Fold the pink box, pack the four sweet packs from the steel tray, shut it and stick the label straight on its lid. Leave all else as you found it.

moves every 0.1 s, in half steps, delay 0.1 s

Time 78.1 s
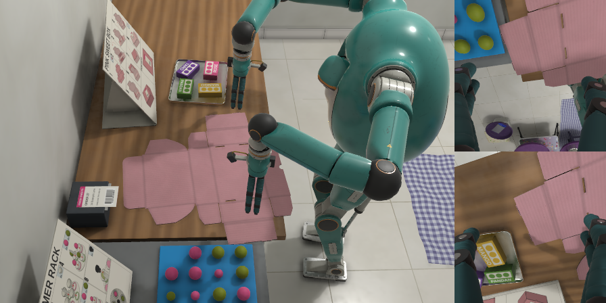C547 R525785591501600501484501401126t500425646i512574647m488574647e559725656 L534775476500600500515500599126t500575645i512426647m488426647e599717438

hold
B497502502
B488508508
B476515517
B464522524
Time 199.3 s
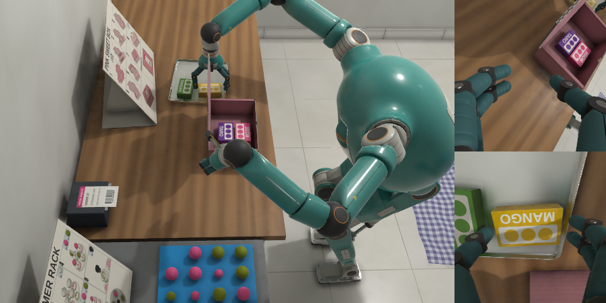C547 R499811624501600500600499506094t500444646i512555646m488555647e557736667 L505777505477576561574472562048t500533645i512468646m488468647e581767445

hold
hold
Rt500504500i500495500m500496500
Rt500505500i500494500m500495500
Ri500494500m500495500
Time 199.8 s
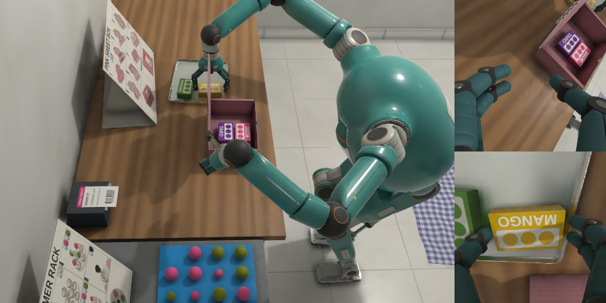C547 R499812624501600500600499506091t500445646i512553646m488554647e557737667 L505777504477576561574472562048t500533645i512469646m488468647e581767445

Rt500503500i500494500m500495500
Rt500497500i500499500m500495500
Rt500499500i500498500m500499500
Rt500504500i500497500m500498500
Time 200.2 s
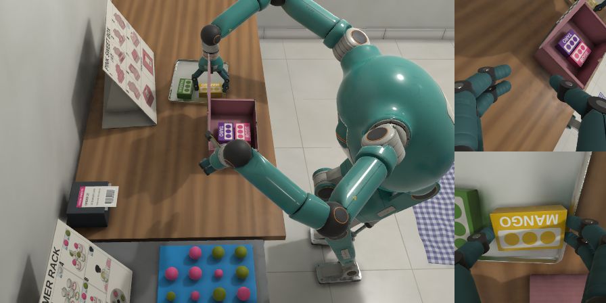C547 R499812624501600500600499506087t500446646i512550646m488549646e557737667 L505777504477576561574472562048t500533645i512469646m488468647e581767445

Rt500508500i500493500m500495500
R500496500t500509500i500492500m500493500
R500472500
R500444502t500510500i500490500m500491500
R507424514t500511500
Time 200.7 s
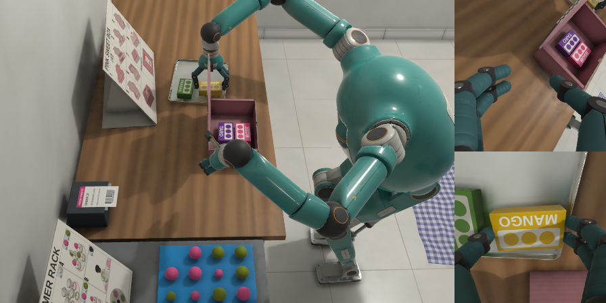C547 R499806624500600500600500506083t500448645i512548646m488548646e558735668 L505777505477576561574472562048t500533645i512469646m488468647e581767445

R517416528
R533420537500502500500
R549434539
R565458511e543480537
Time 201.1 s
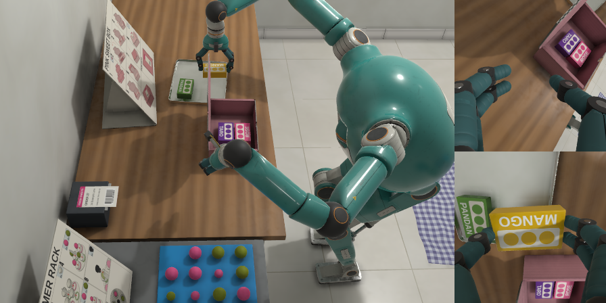C547 R506789631500600500600500505083t500448645i512547646m488547646e566729675 L505777505477576561574472562048t500533645i512468646m488468647e581767445

R575480474e532482523
R571494441502502500500e513490507
R561500421e492496488
R539502408e473490464
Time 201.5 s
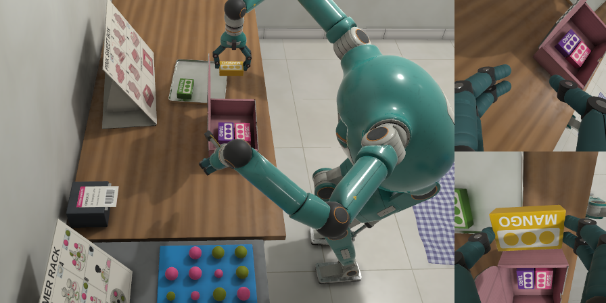C547 R522787621499600501600501504083t500448645i512547646m488547646e570727677 L505777504477576561574472562048t500533645i512469646m488468647e581767445

R518504400498502498500e463484443
R499508396
R485510395
R479510394500502500500
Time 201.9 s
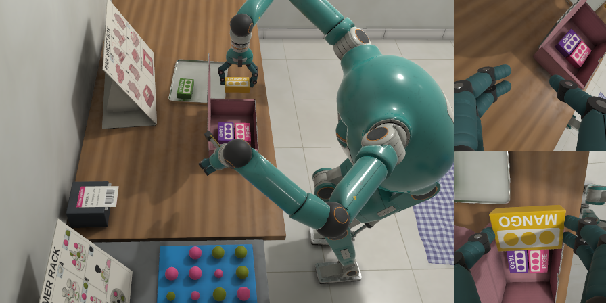C547 R523788598501600500600499503083t500448645i512547646m488547646e560724662 L505777504477576561574472562048t500533645i512469646m488468647e581767445

R480510400
R488506438
R496502481
R500500502498500502500
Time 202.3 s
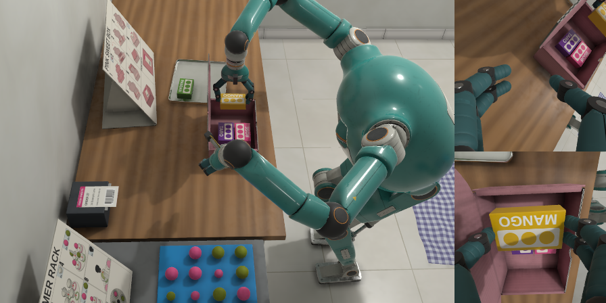C547 R520790584501600501600499502083t500448645i512547646m488547646e555724649 L505777504477576561574472562048t500533645i512468646m488468647e581767445

hold
hold
R501534496e496506497
R503570496e489518496
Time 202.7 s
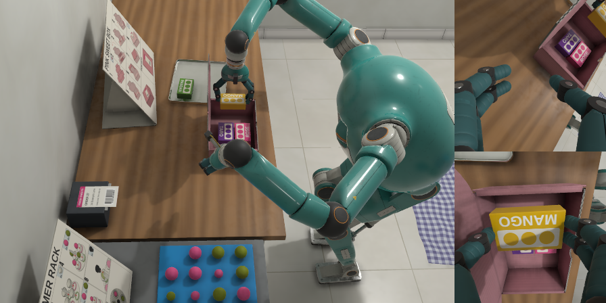C547 R520792584500600500600500502083t500448645i512547646m488547646e555725649 L505777504477576561574472562048t500533645i512468646m488468647e581767445

R502586500
R502580502
R500562498
R499540494t500508500i500494500m500494500
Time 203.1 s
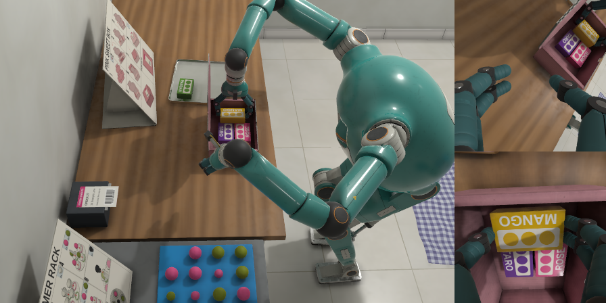C547 R520809584500600500600500502083t500448645i512547646m488547646e551731649 L505777505477576561574472562048t500533645i512469646m488468647e581767445

R501522494t500503500i500498500m500498500
Rt500499500i500501500m500501500
R500506498t500498500i500502500m500502500
Rt500497500i500503500m500504500
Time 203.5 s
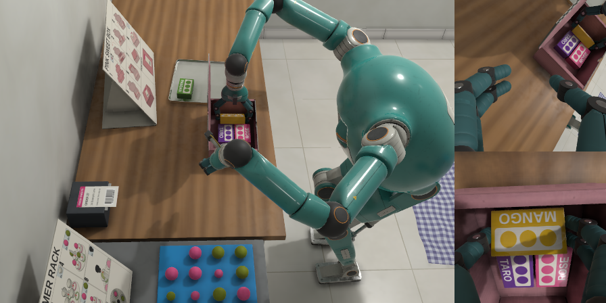C547 R521811583500600500600500502086t500446645i512549646m488549646e550732648 L505777505477576561574472562048t500533645i512468646m488468647e581767445

Rt500496500i500504500m500505500
Rt500494500i500508500m500507500
Rt500497500
Rt500500501
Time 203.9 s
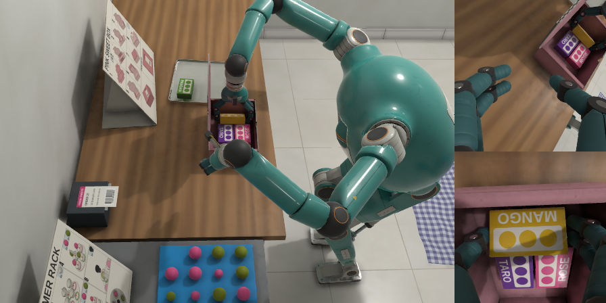C547 R521812583500600500600500502098t500441645i512555646m488555646e550733648 L505777504477576561574472562048t500533645i512468646m488468647e581767445

hold
Rt500501500
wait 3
R500494500
R500464500
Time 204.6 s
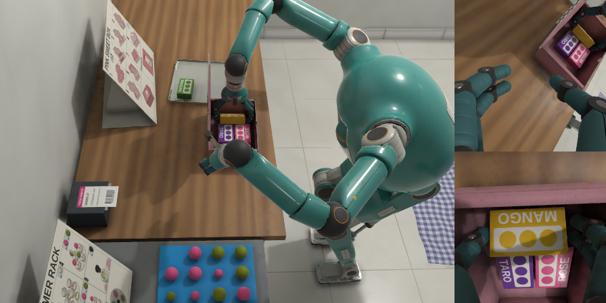C547 R521811583500600500600500502098t500442645i512557646m488556646e550732648 L505777504477576561574472562048t500533645i512469646m488468647e581767445

R500432500
R500418500
R501422504500498500500t500501500i500498500m500499500e520466504
R506448530500486500500t500502500e521478527
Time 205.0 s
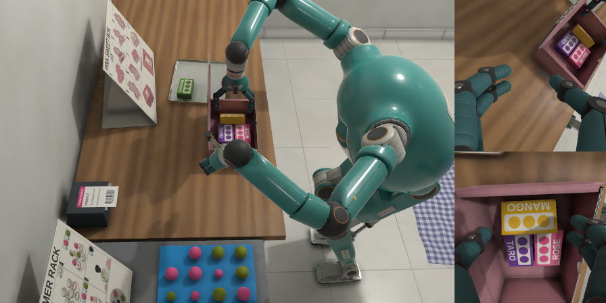C547 R520795584500600500600500503097t500442645i512557646m488556646e554726649 L505777504477576561574472562048t500533645i512468646m488468647e581767445

R510474559500472498500e524494554
R513486574500466498500
R513488576500466500500
R513488574502466500500
